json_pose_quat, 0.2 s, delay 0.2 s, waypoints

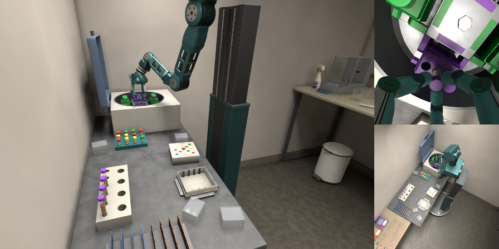R 297 -346 217, 0 2 -100, -100 9 0, 15, tips 0 -16 152, 13 8 152, -14 8 152. Base. Camera 526 893 610, -37 -83 -42, -92 40 3
{"arm": {"position": [0.297, -0.346, 0.217], "rotation": [0.008, -0.675, 0.737, 0.006], "gripper": 0.015, "thumb": [0.000, -0.016, 0.152], "index": [0.013, 0.008, 0.152], "middle": [-0.014, 0.008, 0.152]}, "base": [0.000, 0.000, 0.000]}

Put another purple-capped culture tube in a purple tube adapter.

{"arm": {"position": [0.297, -0.346, 0.206], "rotation": [0.008, -0.675, 0.738, 0.005], "gripper": 0.001, "thumb": [0.000, -0.010, 0.149], "index": [0.004, 0.002, 0.147], "middle": [-0.005, 0.000, 0.147]}}
